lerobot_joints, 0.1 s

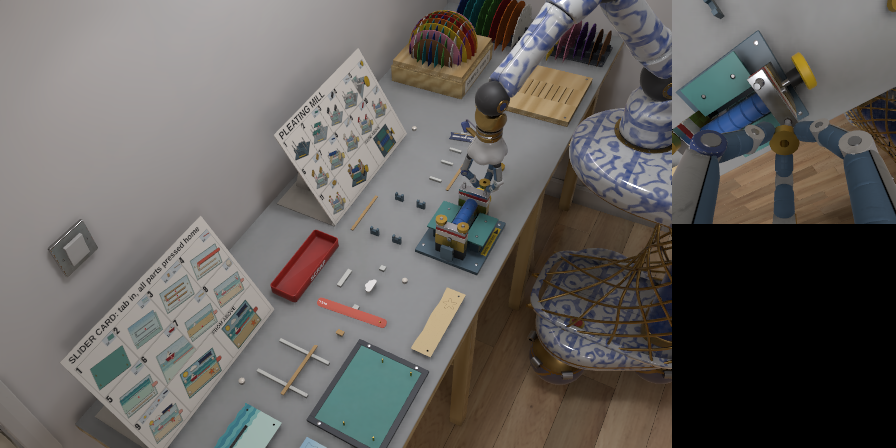R joints -32 31 23 104 -15 49 -146, 350 351 152, -1 0 -100, -87 -49 1, 22, tips 0 -18 146, 16 9 146, -17 10 146. Torso joints 580. Base. Camera -49 1470 1290, 42 -54 -73, -84 -53 -9
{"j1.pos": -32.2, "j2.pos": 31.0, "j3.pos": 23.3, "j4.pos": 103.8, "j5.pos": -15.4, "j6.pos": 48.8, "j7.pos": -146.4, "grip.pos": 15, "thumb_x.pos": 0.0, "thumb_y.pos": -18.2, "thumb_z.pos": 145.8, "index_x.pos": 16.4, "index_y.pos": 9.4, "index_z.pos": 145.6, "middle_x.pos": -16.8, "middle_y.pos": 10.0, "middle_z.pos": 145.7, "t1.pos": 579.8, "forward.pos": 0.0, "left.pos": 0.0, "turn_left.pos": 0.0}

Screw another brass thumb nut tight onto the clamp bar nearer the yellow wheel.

{"j1.pos": -32.1, "j2.pos": 30.8, "j3.pos": 23.3, "j4.pos": 104.1, "j5.pos": -15.3, "j6.pos": 48.6, "j7.pos": -146.4, "grip.pos": 5, "thumb_x.pos": 0.0, "thumb_y.pos": -10.0, "thumb_z.pos": 142.0, "index_x.pos": 5.8, "index_y.pos": 2.7, "index_z.pos": 140.2, "middle_x.pos": -5.7, "middle_y.pos": 3.4, "middle_z.pos": 140.4, "t1.pos": 579.8, "forward.pos": 0.0, "left.pos": -0.1, "turn_left.pos": 0.0}
